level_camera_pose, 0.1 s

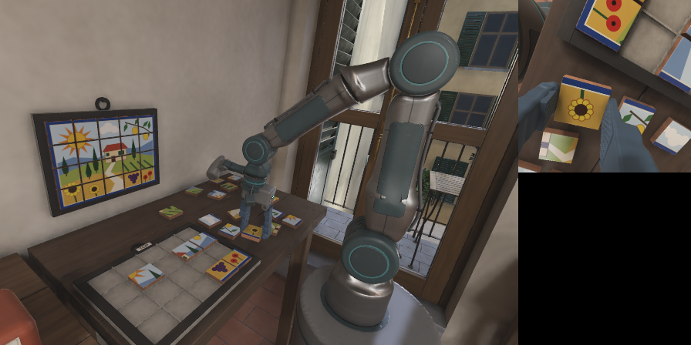R 3 422 666, -7 100 4, -92 -8 37, 55. Base. Camera 1332, 4 35 94, 99 -10 0
R501605417493600504408492537055 B500500500

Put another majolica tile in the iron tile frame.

R495605405492600502401492514049
